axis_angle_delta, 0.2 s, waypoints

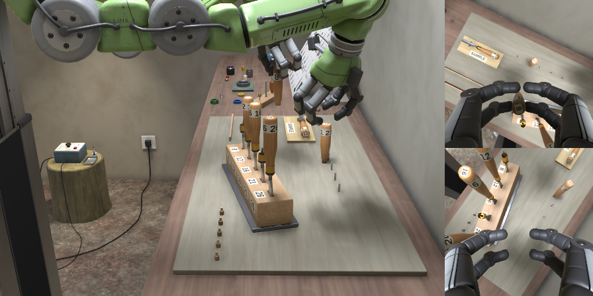R 594 -17 201, -20 28 -94, 81 58 0, 32, tips 18 -24 131, 18 24 130, -18 24 130, -18 -24 131. L 535 205 233, 32 14 -94, 42 -91 0, 3, tips 18 13 127, 18 -6 126, -18 -16 131, -18 16 131. Base. Camera 472 -993 535, -7 92 -38, 100 6 -3

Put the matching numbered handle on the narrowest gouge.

right position: 0.0 0.0 0.0; rotation: -0.87 0.43 -0.25 0.1; gripper: 3.1; thumb: 0.0 0.0 0.0; index: 0.0 0.0 0.0; middle: 0.0 0.1 0.0; ring: 0.0 0.0 0.0
left position: -1.1 -0.8 0.0; gripper: 0.3; thumb: 0.0 0.1 0.1; index: 0.0 0.1 0.0; middle: 0.0 1.0 -0.5; ring: 0.0 -1.0 -0.5
base: 0.0 0.0 0.0
